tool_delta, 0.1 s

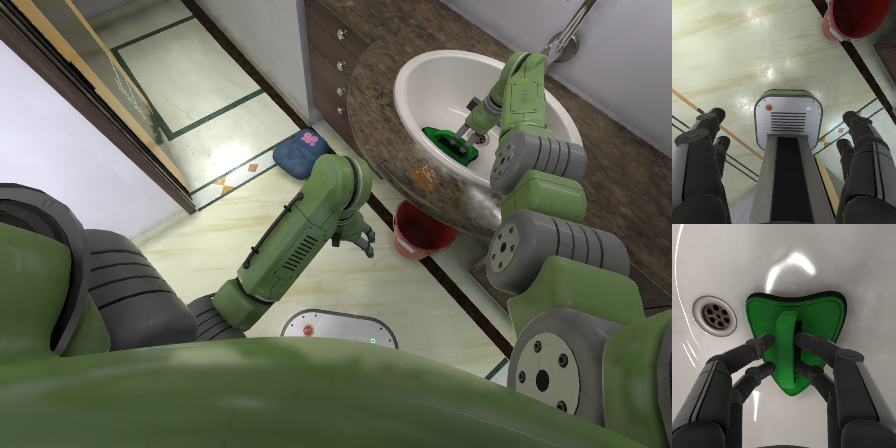R 376 687 569, -8 99 13, -68 4 -73, 20, tips 18 -17 147, 18 19 147, -18 19 147, -18 -19 147. L 5 619 225, 0 100 0, 99 0 -14, 126, tips 18 74 147, 18 -74 147, -18 -74 147, -18 74 147. Camera 1442, 0 92 40, 100 0 0

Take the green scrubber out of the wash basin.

R500500500500500500499t500499499i500499500m500494500r500505500 L500500500500500500500
